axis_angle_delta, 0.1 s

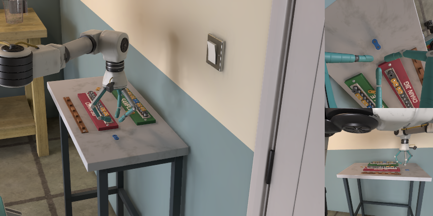R 505 -418 29, 0 0 -100, -48 88 0, 29, tips 0 -21 167, 18 11 168, -18 10 167. Base. Camera 12 -1834 756, 39 83 -40, 91 -41 3

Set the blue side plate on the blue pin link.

position: -0.5 -3.0 -2.3; rotation: -0.62 -0.58 0.53 0.5; gripper: 2.9; thumb: 0.0 0.0 0.0; index: 0.0 0.0 0.0; middle: 0.1 -0.1 0.0
base: 0.0 0.0 0.0
